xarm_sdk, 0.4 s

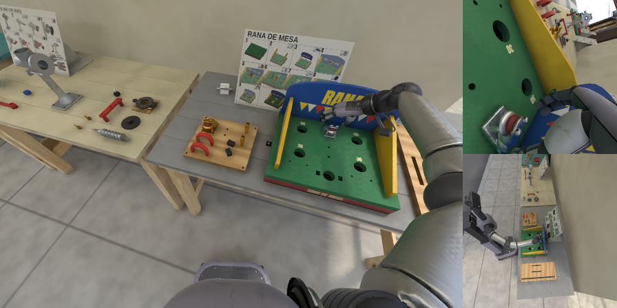R 609 -353 57, 34 -8 -94, 27 96 1, 59, tips 12 4 105, 20 76 105, 5 75 105, -8 35 50. Base. Camera 123 0 527, 58 2 -82, 3 -100 0
arm.set_servo_cartesian([608.8, -352.6, 57.4, 179.1, 20.1, 164.2])
arm.set_gripper_position(621)
arm.move_thumb(12.4, 3.9, 104.8)
arm.move_index(20.2, 75.6, 105.5)
arm.move_middle(5.1, 75.2, 105.4)
arm.move_ring(-8.5, 34.8, 49.8)
base.move(0.0, 0.0, 0.0)

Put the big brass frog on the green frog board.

arm.set_servo_cartesian([603.9, -263.3, 118.9, 179.4, 20.7, 164.3])
arm.set_gripper_position(664)
arm.move_thumb(12.4, 1.8, 104.7)
arm.move_index(20.2, 78.0, 105.3)
arm.move_middle(5.1, 77.6, 105.3)
arm.move_ring(-8.5, 33.8, 54.8)
base.move(-0.1, -0.2, 0.0)
